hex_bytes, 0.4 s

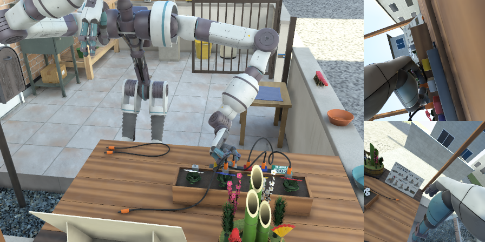R -310 360 1191, 0 100 -1, -19 -1 -98, 119, tips 21 -14 152, 30 130 154, 6 130 155. L 202 842 1114, 59 25 -77, 76 17 63, 0, tips 21 -41 133, 28 -69 136, 9 -55 79. Camera 926, -1 50 87, 100 2 0

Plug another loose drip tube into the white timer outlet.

8008008008008008000008008008008008008008008008007F98047EC800800800D707F29098347D26B18317F48108AA
